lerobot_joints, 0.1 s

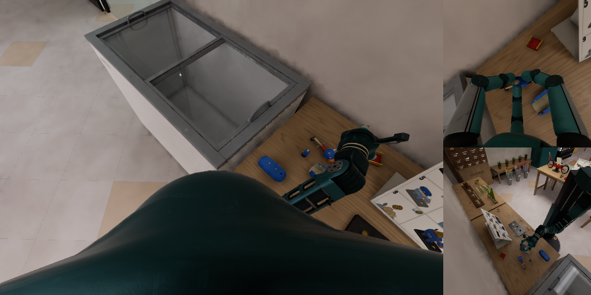R joints 67 12 117 33 -51 133, 346 -471 201, 36 -64 -68, -72 26 -64, 15, tips 0 -13 149, 16 9 151, -14 8 151. Torso joints 667. Base. Head -5 63. Camera 93 -5 742, 45 -4 -89, -8 -100 0
{"j1.pos": 66.8, "j2.pos": 12.0, "j3.pos": 116.8, "j4.pos": 33.2, "j5.pos": -50.7, "j6.pos": 132.7, "grip.pos": 10, "thumb_x.pos": 0.0, "thumb_y.pos": -12.7, "thumb_z.pos": 149.0, "index_x.pos": 15.6, "index_y.pos": 9.0, "index_z.pos": 151.4, "middle_x.pos": -14.4, "middle_y.pos": 8.3, "middle_z.pos": 151.0, "t1.pos": 666.9, "forward.pos": 0.0, "left.pos": 0.0, "turn_left.pos": 0.0, "pan.pos": -4.6, "tilt.pos": 63.0}

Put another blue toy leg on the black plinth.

{"j1.pos": 66.7, "j2.pos": 12.0, "j3.pos": 116.9, "j4.pos": 33.2, "j5.pos": -50.7, "j6.pos": 132.7, "grip.pos": 0, "thumb_x.pos": 0.0, "thumb_y.pos": -11.8, "thumb_z.pos": 148.6, "index_x.pos": 6.4, "index_y.pos": 3.9, "index_z.pos": 147.2, "middle_x.pos": -6.0, "middle_y.pos": 3.2, "middle_z.pos": 146.5, "t1.pos": 666.9, "forward.pos": -0.3, "left.pos": 0.0, "turn_left.pos": -6.8, "pan.pos": -4.6, "tilt.pos": 63.0}
